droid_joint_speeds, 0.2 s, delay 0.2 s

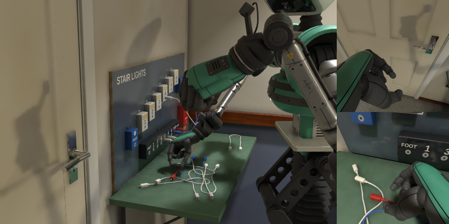R joints 53 75 -101 114 -17 -24 143, 407 -223 850, 17 56 -81, 96 -29 0, 14, tips 15 26 124, 15 67 125, 6 43 74, -10 40 66, -21 39 60. L joints -4 48 57 121 85 -101 33, 338 422 1219, 15 -56 -81, -96 -27 1, 14, tips 15 -26 124, 15 -67 125, 6 -43 74, -10 -41 66, -21 -39 60. Torso joints 357. Base. Camera 342 1215 1389, 7 -97 -23, -100 -7 1

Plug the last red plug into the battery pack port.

[-0.01, -0.20, 0.01, -0.10, 0.06, -0.09, -0.04, 0.89, 0.003, 0.025, -0.005, 0.003, -0.016, -0.005, 0.000, 0.000, 0.000, 0.000, 0.000, 0.000, 0.000, 0.000, 0.000, 0.00, 0.00, -0.01, -0.01, 0.00, 0.00, 0.00, 0.85, 0.000, 0.000, 0.000, 0.000, 0.000, 0.000, 0.000, 0.000, 0.000, 0.000, 0.000, 0.000, 0.000, 0.000, 0.000, 0.000, 0.000, 0.000, 0.00]
